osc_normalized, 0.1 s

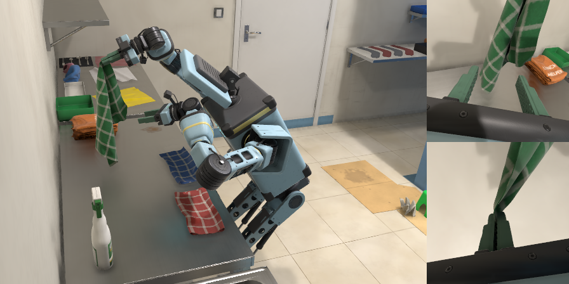R 638 -52 1390, 92 -4 -39, -23 75 -62, 2. L 510 51 1184, 83 -48 -28, -50 -86 0, 60. Base. Camera 737 1601 1887, -28 -84 -46, -95 30 3

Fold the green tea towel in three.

[0.010, 0.015, 0.001, 0.009, -0.003, 0.000, 1.00, 0.012, -0.044, -0.003, -0.002, 0.000, 0.089, -0.09, 0.000, 0.000, 0.000]
